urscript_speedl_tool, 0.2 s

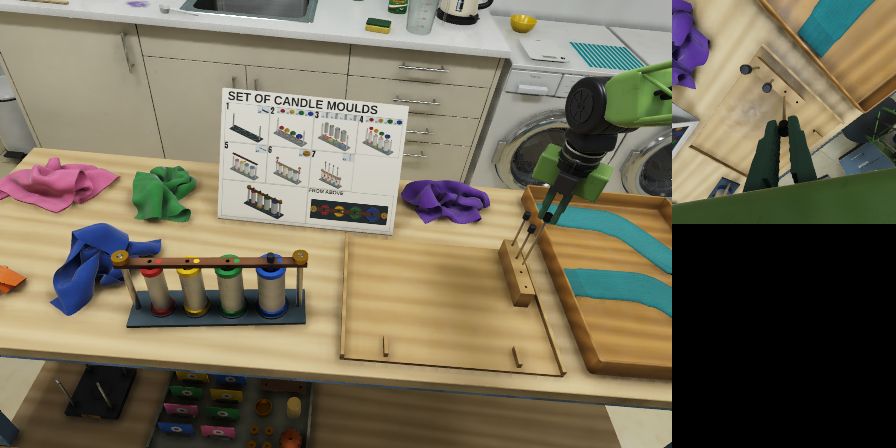R 444 559 640, 0 100 0, 81 0 -59, 12. Base. Camera 760, 5 68 73, 100 -8 0

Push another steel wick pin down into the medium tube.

speedl(in_tool([-0.115, -0.112, -0.127, 0.01, 0.01, 0.25]), a=5)
rq_move(255)
set_base([0.000, 0.000, 0.00])
